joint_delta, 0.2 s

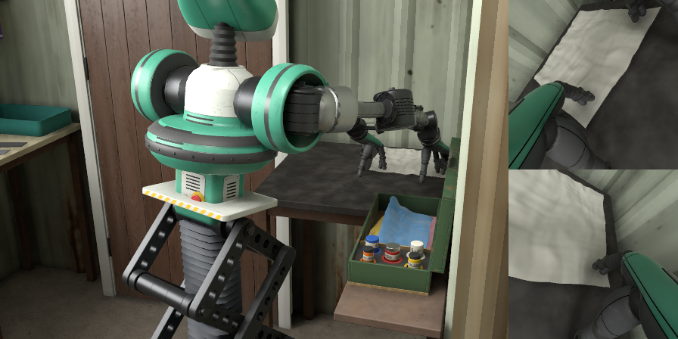R joints 89 21 -110 39 -96 38 -148, 728 -228 798, -4 0 -100, 100 -6 -4, 96, tips 15 -12 123, 24 106 124, 7 107 126, -10 40 66, -21 39 59. L joints 68 -4 -60 44 26 -60 39, 663 -51 797, -4 0 -100, -99 14 4, 96, tips 16 12 123, 24 -104 125, 6 -107 125, -10 -40 66, -21 -39 59. Torso joints 236. Base. Camera -979 -988 1487, 71 62 -34, 65 -76 -3

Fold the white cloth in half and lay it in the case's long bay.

R511522487548483501534500t500500501i500500500m501499500r500500500l500500500 L491512499527499486506500t500500500i500499500m500500500r500500500l501500499 B500500500
